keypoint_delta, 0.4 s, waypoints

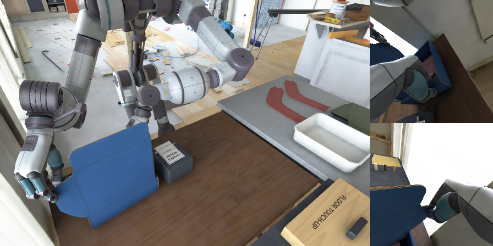R -323 505 345, 16 97 -16, -16 -14 -98, 0, tips 21 46 153, 24 72 155, 8 54 90. L -187 673 643, 18 97 -17, 69 0 73, 0, tips 21 -42 153, 25 -67 155, 9 -56 79. Base. Camera 736, 2 61 79, 100 -3 0

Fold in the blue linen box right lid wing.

R495502512504498492499498493t501500500i500499500m500500500 L500505500501499500501499500t504491498i502510497m500500500 B499500500
